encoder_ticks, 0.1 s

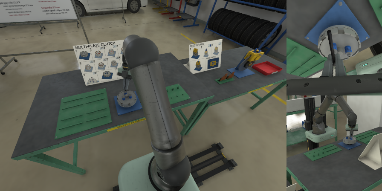R joints -9 35 -14 87 24 84 27, 533 59 114, -36 30 -88, -64 -77 0, 5. Torso joints 469. Base. Camera 6 124 626, 62 -22 -75, -34 -94 0
1945,2443,1885,3033,2321,3006,2358,5,469,0,0,2048

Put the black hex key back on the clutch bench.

1939,2437,1892,3027,2301,3022,2334,0,469,0,0,2048
